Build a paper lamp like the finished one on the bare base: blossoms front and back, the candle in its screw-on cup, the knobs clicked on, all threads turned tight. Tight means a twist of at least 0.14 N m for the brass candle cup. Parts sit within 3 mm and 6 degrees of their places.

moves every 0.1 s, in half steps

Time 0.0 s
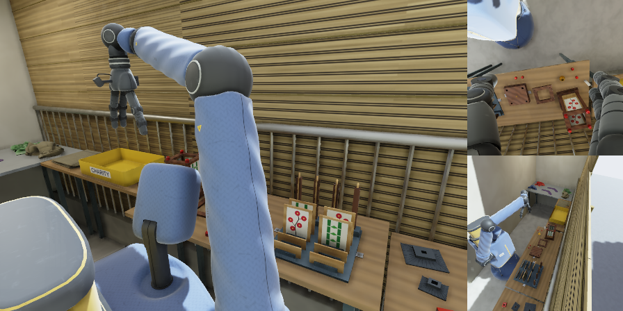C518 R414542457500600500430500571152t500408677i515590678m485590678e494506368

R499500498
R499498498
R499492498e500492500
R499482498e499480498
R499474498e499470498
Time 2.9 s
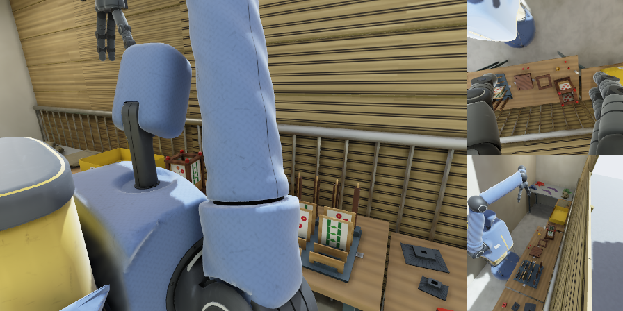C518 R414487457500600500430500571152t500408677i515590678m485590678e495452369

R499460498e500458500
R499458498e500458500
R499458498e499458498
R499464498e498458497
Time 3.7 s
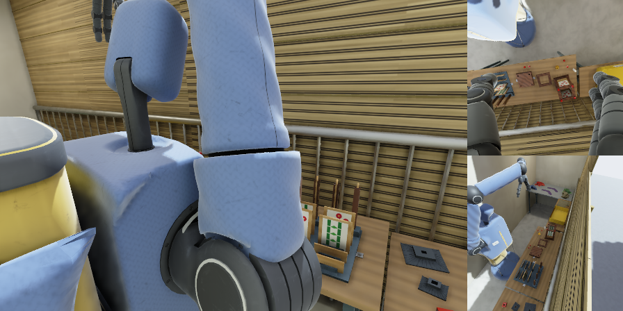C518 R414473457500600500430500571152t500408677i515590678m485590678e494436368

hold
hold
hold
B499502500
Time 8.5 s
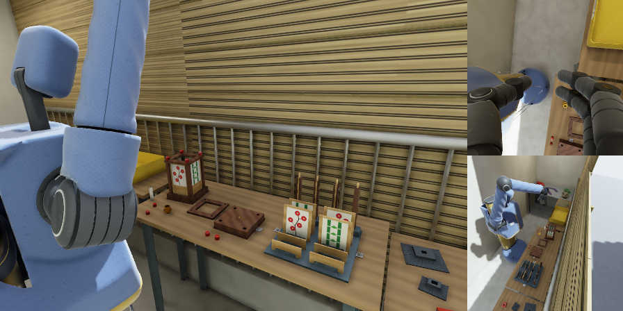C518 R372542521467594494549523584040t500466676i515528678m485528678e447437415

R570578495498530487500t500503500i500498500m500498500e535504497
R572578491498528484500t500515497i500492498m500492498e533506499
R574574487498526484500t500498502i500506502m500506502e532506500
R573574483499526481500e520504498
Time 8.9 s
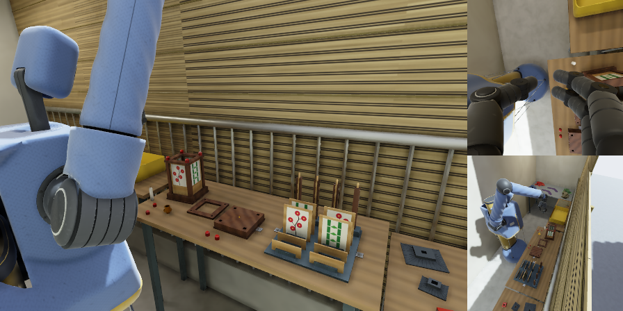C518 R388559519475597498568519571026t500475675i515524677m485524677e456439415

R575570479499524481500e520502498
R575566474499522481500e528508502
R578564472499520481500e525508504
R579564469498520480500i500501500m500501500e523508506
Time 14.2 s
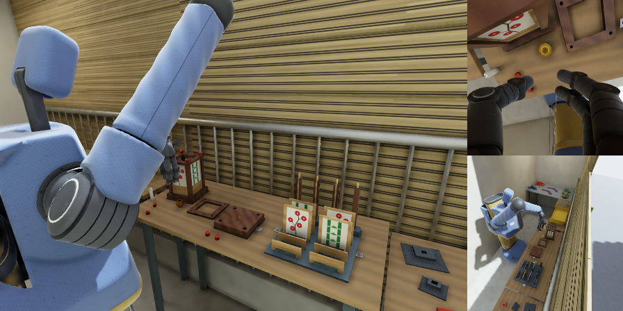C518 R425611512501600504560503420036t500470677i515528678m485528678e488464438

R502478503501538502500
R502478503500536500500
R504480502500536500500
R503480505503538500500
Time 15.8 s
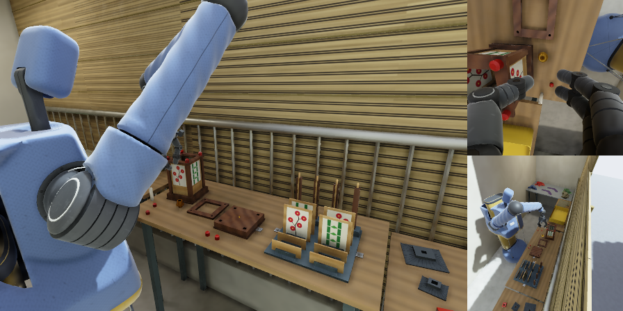C518 R429596515502600507451507413036t500470677i515528678m485528678e496465433

R502498503501538502500
R502500503501538502500
R502500503503536500500
R502498503503536500500
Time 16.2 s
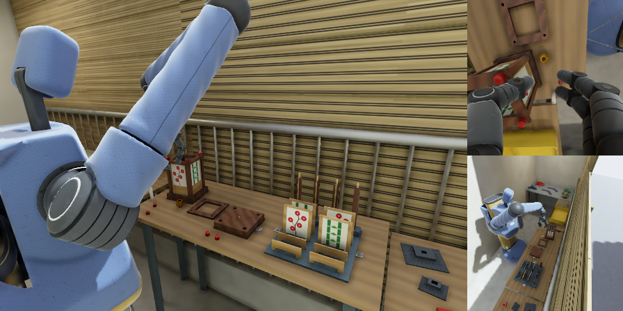C518 R430596516502600508429507430036t500470677i515528678m485528678e498467434

R502500503502538503500e508508501
R504502502502538503500
R504500502502538503500
R502502503501538502500
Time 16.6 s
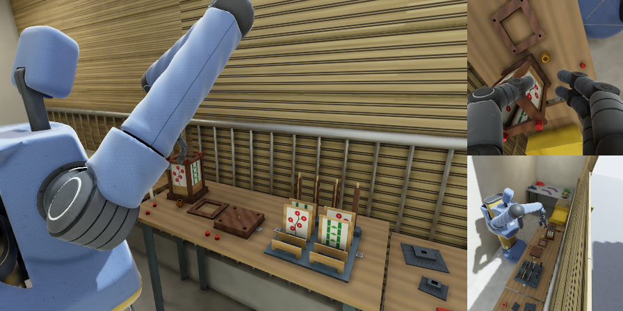C518 R431596517502600509413507451036t500470677i515528678m485528678e501469434

R501504504501536502500
R501512504502536503500
R502524503502538503500e512520514
R504548502502536503500e512528524
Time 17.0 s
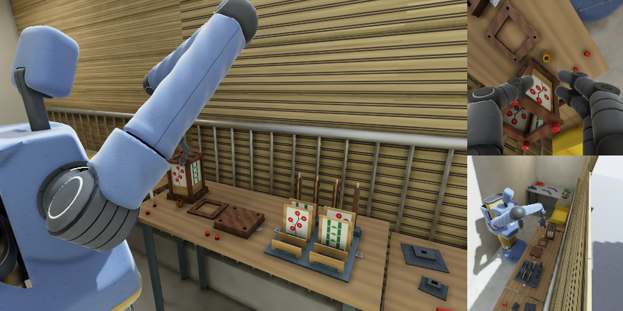C518 R432598518503600510402505481036t500470677i515528678m485528678e503473436

R501572502501534502500e515544538
R501588502501526502500e517554545
R500590503501514502500e513554542
R498584501501506502500e510550539
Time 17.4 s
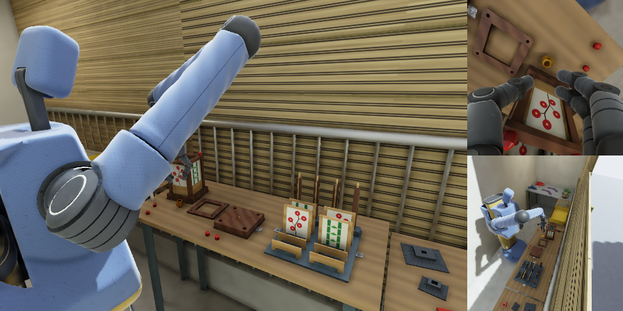C518 R433614518503599510400503499036t500470677i515528678m485528678e506483445

R499582498
R499572498502500499500
R497558500
R496538498
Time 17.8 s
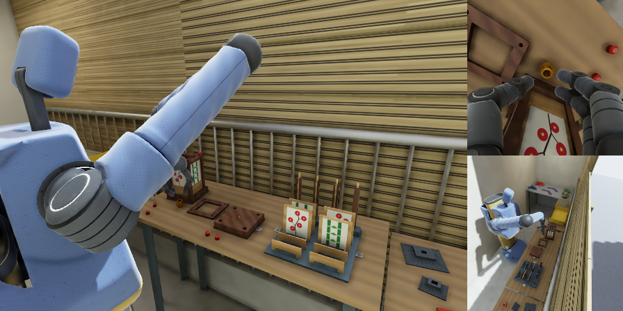C518 R433632518503599510400503501036t500470677i515528678m485528678e507493453

hold
R499502498
hold
hold
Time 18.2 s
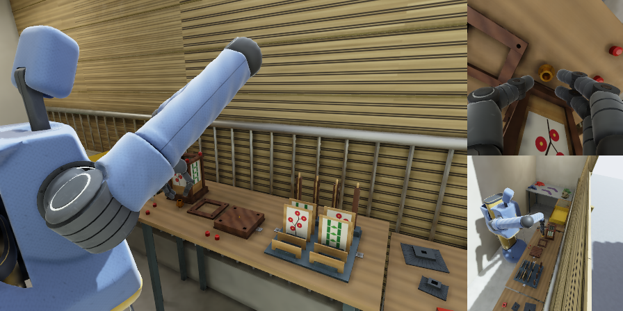C518 R433634518503599510400503501036t500470677i515528678m485528678e507494454

R498514501
R498528504e495512513
R498534504e494516516
R500532503
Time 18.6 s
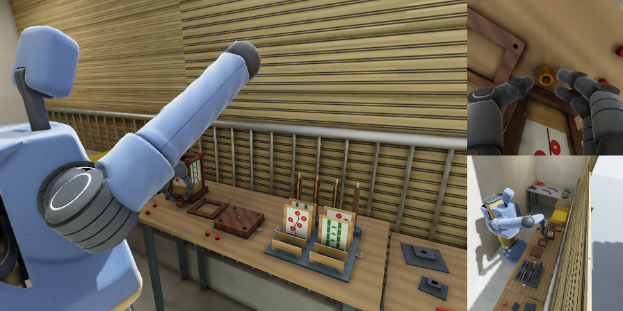C518 R433639519503599510400503501036t500470677i515528678m485528678e506496456

R500528503
R498524501
R498512501
R498504501
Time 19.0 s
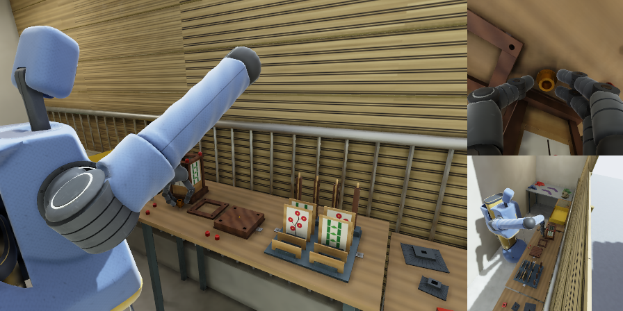C518 R433643519503599510400503501036t500470677i515528678m485528678e507500458

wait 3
Rt500504500i500495500m500495500
Rt500505500i500494500m500494500
Rt500505500
Rt500505500i500494500m500494500
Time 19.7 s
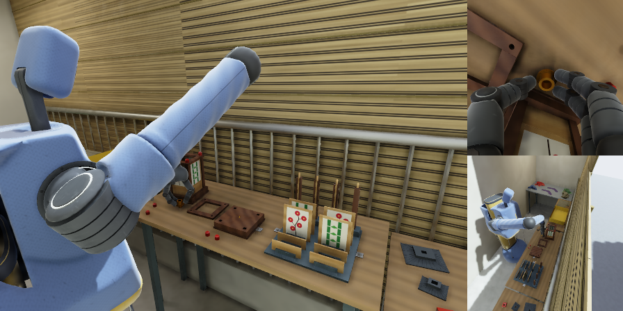C518 R433643519503599510400503501027t500474677i515524678m485524678e507500458

Rt500505500i500494500m500494500
Rt500505500i500494500m500494500
Rt500502500i500499500m500494500
Rt500499500m500494500
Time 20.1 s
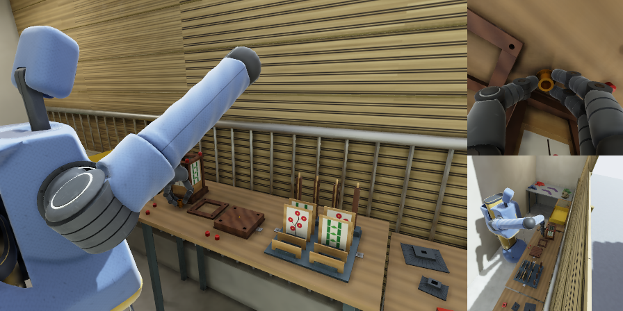C518 R433643519503599510400503501018t500478677i515520679m485518679e507500458

Rt500503499i500496498m500498499
Rt500510497i500491497m500495497
R499496498t500512496m500495497
R499476498t500512496i500490497m500493497
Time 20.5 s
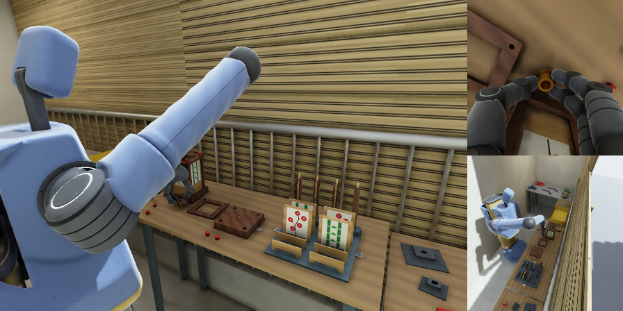C518 R433643519503599510400503501017t500479677i515520679m485517678e507500458

R501458494500496500500i500488496m500492497
R511458478499486498500
R524468458497474500500t500511496m500491497e524468454
R534482447496466501500t500512495i500486495m500490496e535474449
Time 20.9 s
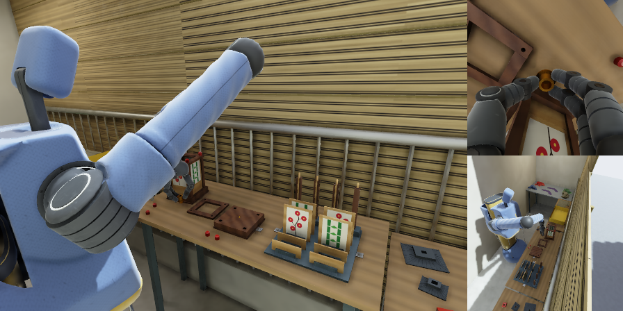C518 R436635515503599510401503490016t500480676i515520679m485517678e510494451

R537492442496462501500t500514495i500485495m500489496e539484448
R539496444497462500500i500484494m500488496e541488447
R542494446497464500500t500514495e540488445
R544492447496464501500e540488442
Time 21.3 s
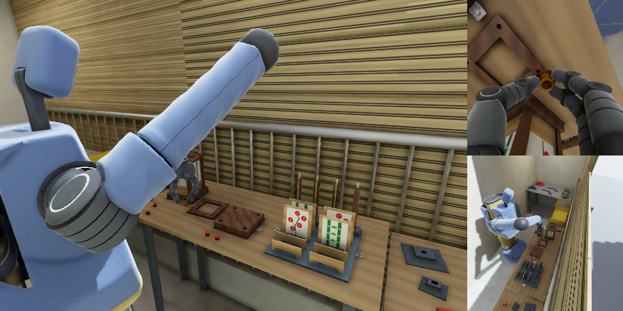C518 R445634503500600508407503463015t500480676i515520679m485517678e519490439

R546494451496462501500e539492441
R551494454497462500500e538492439
R553492458497462500500e538492439
R554490462497464500500e537494437
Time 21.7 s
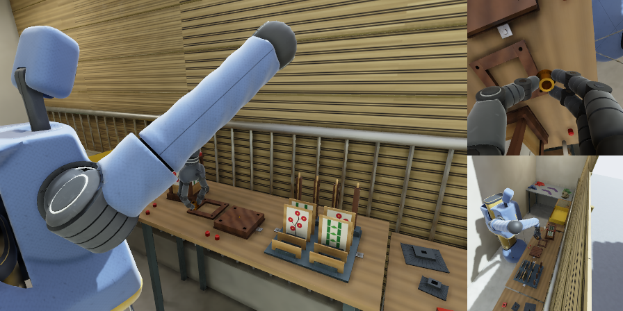C518 R454633493498600506419502441015t500480676i515520679m485517678e527488426

R555492464497464502500e534496437
R557494467497462502500e532496438
R561492472498462501500e529498440
R564492477498462501500e525498441
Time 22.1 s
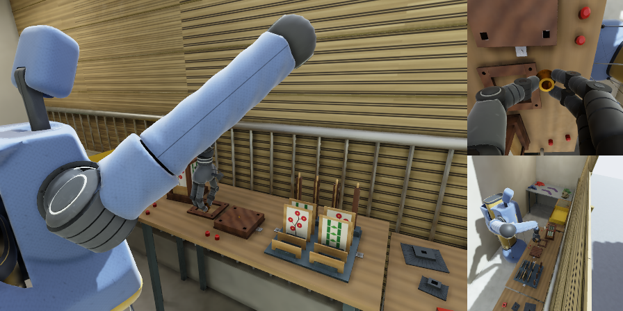C518 R469631485495600503442499418015t500480676i515520679m485517678e535488411

R564492480498464501500
R565492481498464501500
R564492487500462500500
R566492490501462502500
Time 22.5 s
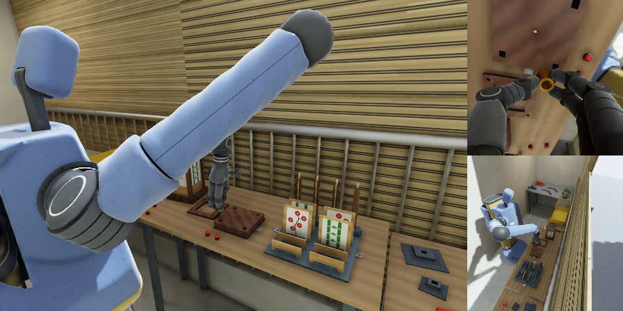C518 R484629481493600500467498406015t500480676i515520679m485517678e540488399

R567492494501462502500
R565496496500464503500e526522464
R559502497498468501500e529532475
R540516498500476500500
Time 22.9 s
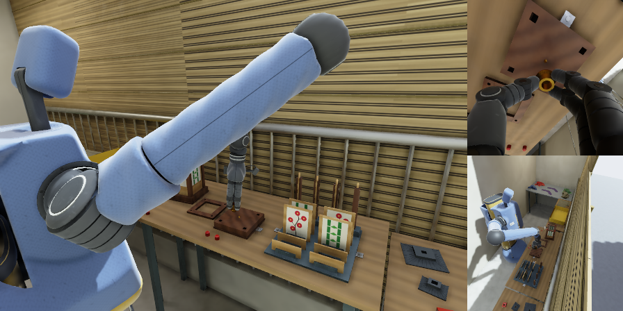C518 R497628480490600498491497400015t500480676i515520679m485517678e545492391

R520524501502486499500
R507518500t500513495i500483493
R502508499
hold
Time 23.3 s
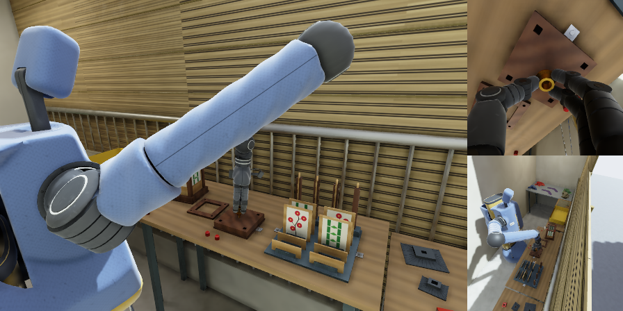C518 R502632480490600498500498400015t500480676i515519679m485516678e547495391

hold
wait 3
R497498502
hold
hold
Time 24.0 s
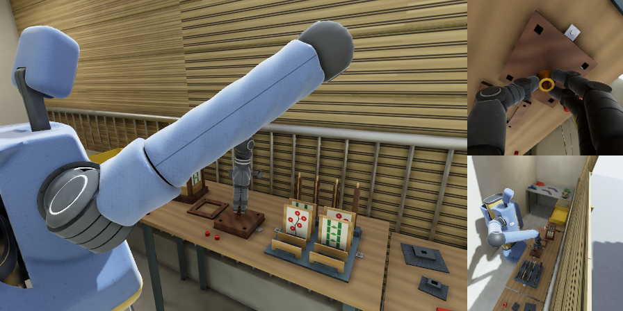C518 R501632480491600498499498400015t500480676i515519679m485516678e547495392

hold
R498498501496498498500
R498500501493498497500
R497500502490500497500
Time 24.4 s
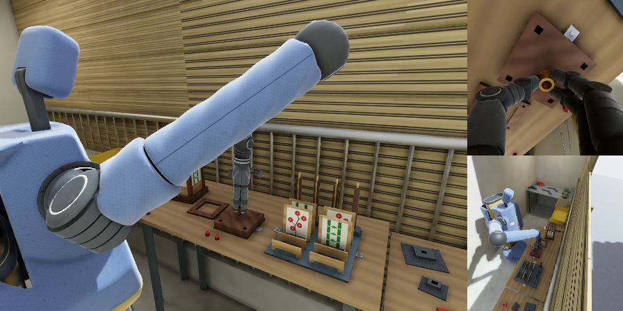C518 R501633480492600495500495400015t500480676i515519679m485516678e546494394

R498500501490500497500
hold
hold
hold
R497502500
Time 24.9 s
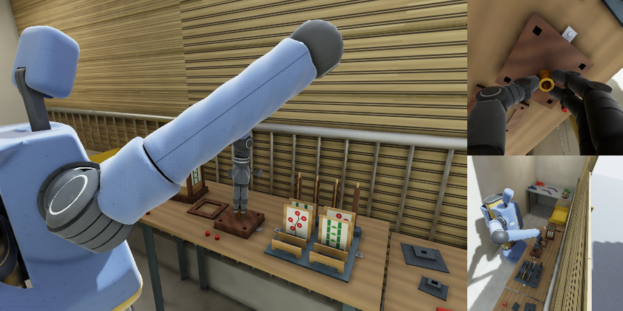C518 R502633480493599491500491400015t500480676i515519679m485516678e544493398

R497504500
R497506500
R497506500i500482492m500489496
R497506500
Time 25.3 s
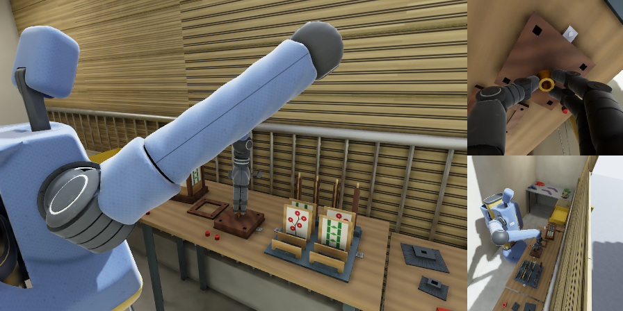C518 R502634480493599491500491400015t500480676i515519679m485516678e544494398

R498506501
R498504501
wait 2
Rt500506498i500491496m500494498
Rt500499500i500499500m500499500
Rt500498500i500502500m500501500
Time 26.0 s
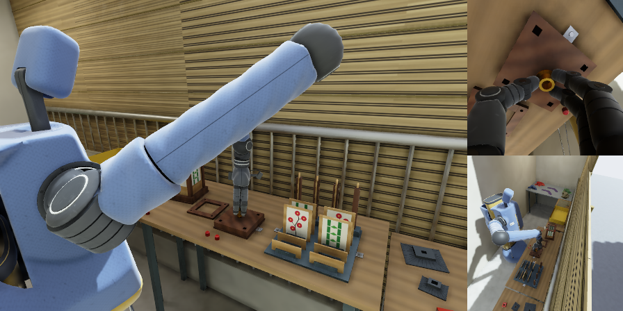C518 R502635480493599491500491400018t500479676i515520679m485518679e544495399

Rt500497500i500503500m500503500
Rt500496500i500504500m500503500
Rt500493500i500508499m500509499
Rt500495500i500506499m500509499
Ri500504499m500506499
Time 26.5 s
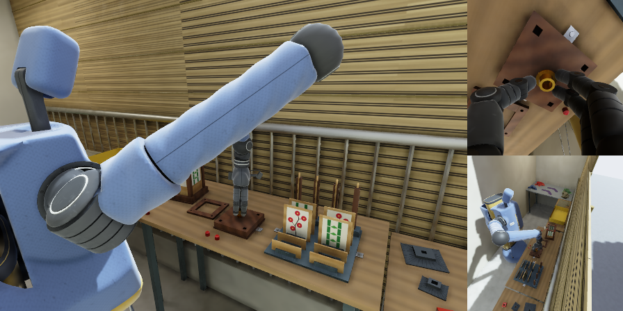C518 R502635481493599491500491400030t500473676i515526678m485525678e544495399

Ri500501500m500502500
hold
R497500500502500499500
R496498498505500497500
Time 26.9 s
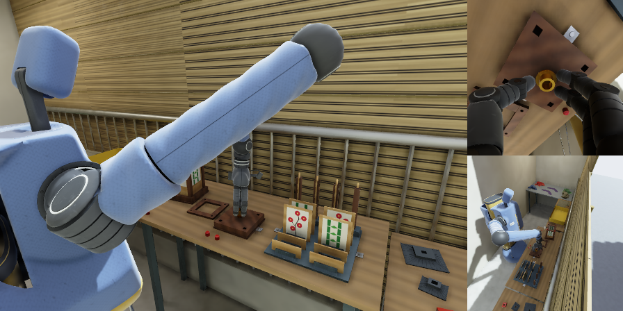C518 R502635480493599492500492400033t500472676i515528678m485527678e545495399

R496498498507500493500
R496498498509500491500
R496498501507500493500e497488492
R497496500507500493500
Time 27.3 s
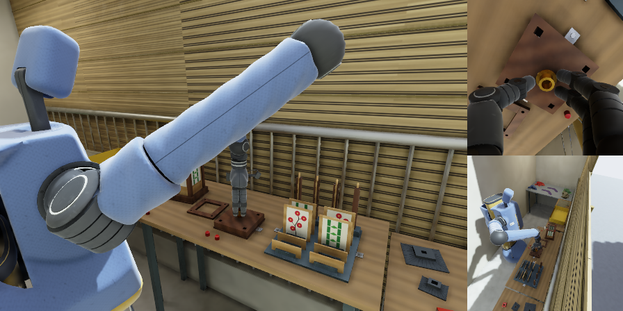C518 R502635480498600498500498400033t500472676i515528678m485527678e544493397

hold
R496498498503500498500
R497500500
hold
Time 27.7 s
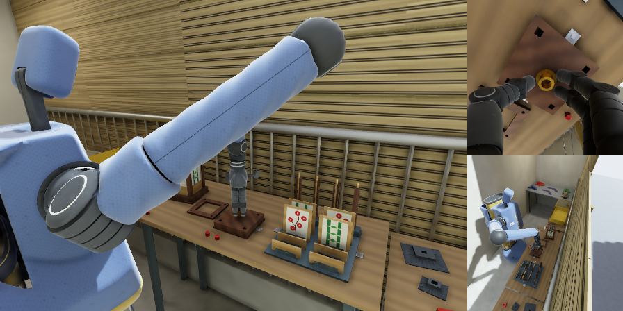C518 R501635480500600500500500400033t500472676i515528678m485527678e544492396

hold
Rt500504500i500494499m500496500
hold
Ri500495500m500495500
Rt500504500i500496500m500495500
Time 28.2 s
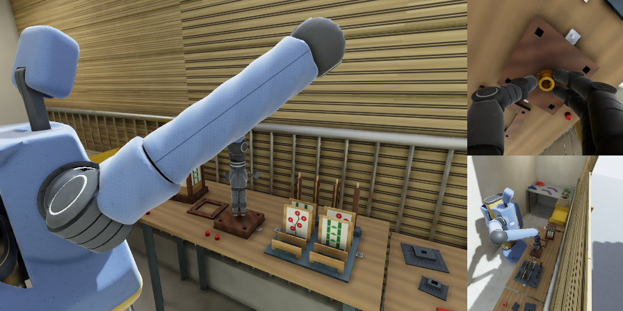C518 R501635480500600500500500400025t500476676i515523678m485524678e544492396

Rt500504500i500496500m500496500
Ri500495500m500495500
Rt500504500i500495500m500495500
Rt500499500i500501500
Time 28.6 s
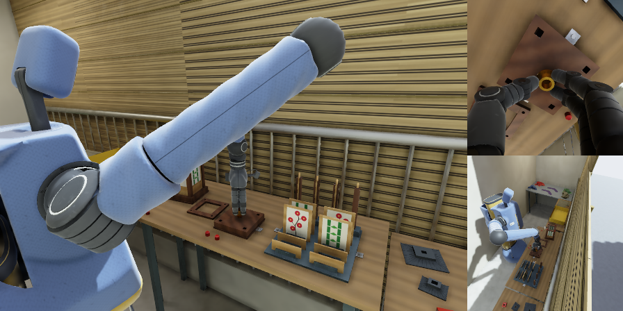C518 R501634480500600500500500400017t500479677i515519678m485518678e544492396

Rt500501500i500499500m500499500
Rt500505498i500496498m500497498
Rt500510496i500491497m500493497
Ri500492497
R497500500500516500500i500493498
R497498500500542500500
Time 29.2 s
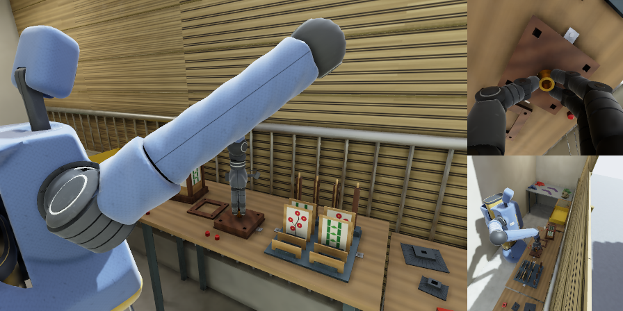C518 R501635480500600500491500400015t500480676i515518678m485517677e544493396

R498498501500566500500e507512500
R500500500497584500500t500510497i500492498m500492498
R499500498498594501500t500512496i500491497m500491497e511516495
R499500498500598500500
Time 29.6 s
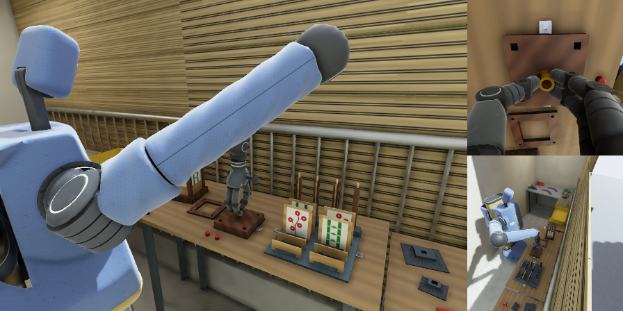C518 R502635480500600500433500425014t500480676i515517678m485517678e546496395

R497498500499598498500i500491497m500491497
R497500500499598498500e510516498
R497500500500596500500
R496498498500596500500e511516495
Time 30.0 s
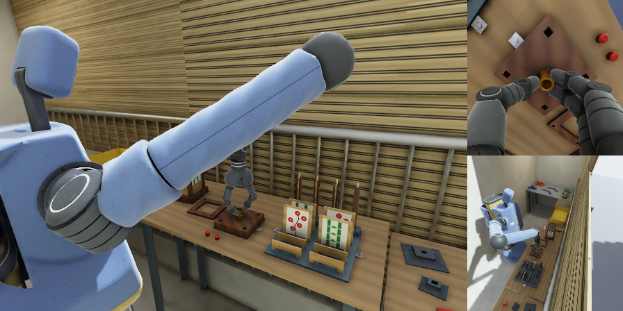C518 R502635480500600500401500489014t500480676i515517678m485517678e549500394

R497500500498598501500
R497500500498600501500e509516496
R496500498500598500500
R494500499500598500500e508514494
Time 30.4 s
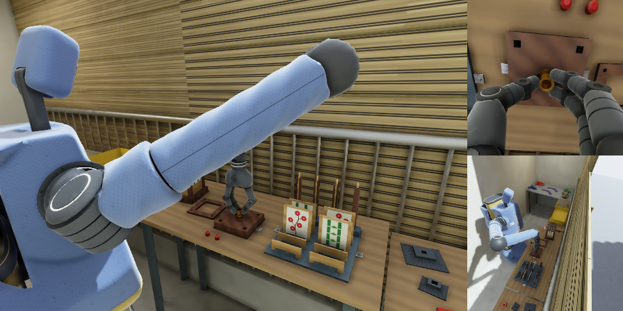C518 R502635479500600500419500558014t500480676i515517678m485517678e551503393

R496500501500598500500
R496500501500598500500
R496500501498596501500e509516499
R496500501498596501500
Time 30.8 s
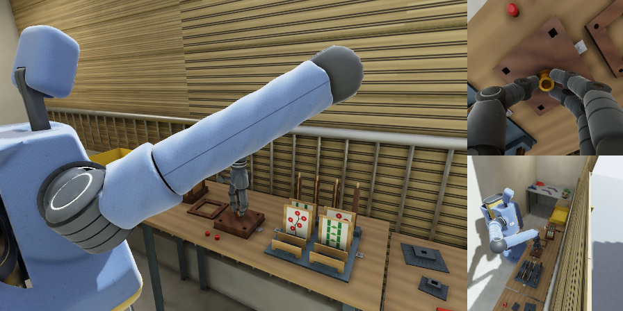C518 R502635479499600500479500598014t500480676i515517678m485517678e553507392

R496500501499598498500e507514500
R496500501500596500500
R497500502500580500500e506512498
R498500501500560500500
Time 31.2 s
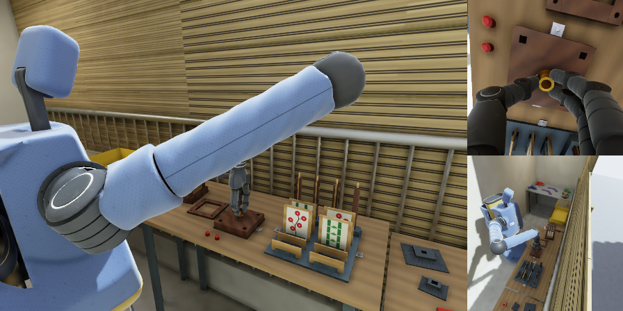C518 R501635479500600500541500591014t500480676i515517678m485517678e554510392

R497500502500536500500
hold
R498500501
hold
Rt500510496i500494498m500493498
R498500501500496500500t500504499i500498499m500497499
